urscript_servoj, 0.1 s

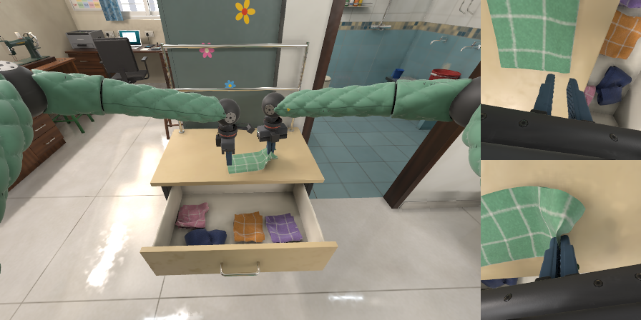R joints 99 35 -109 97 -86 77 -130, 812 -127 859, 0 -3 -100, 19 -98 3, 3. L joints 100 31 -110 104 94 -73 -17, 752 45 862, 1 0 -100, -100 -3 -1, 19. Torso joints 591. Base. Head 0 39. Camera 151 -1 1360, 77 0 -64, 0 -100 0
servoj([1.7222, 0.6078, -1.9008, 1.6982, -1.5017, 1.3414, -2.2736]) # right
rq_move(249) # right
servoj([1.7514, 0.5337, -1.9199, 1.8149, 1.6453, -1.2800, -0.2995]) # left
rq_move(211) # left
set_torso([0.591])
set_base([0.000, 0.000, 0.0000])
set_head([0.0016, 0.6804])

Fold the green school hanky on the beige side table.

servoj([1.7286, 0.5974, -1.9042, 1.7004, -1.5097, 1.3494, -2.2598]) # right
rq_move(255) # right
servoj([1.7843, 0.5818, -1.9241, 1.8514, 1.6421, -1.2856, -0.3115]) # left
rq_move(197) # left
set_base([0.000, 0.000, -0.0001])
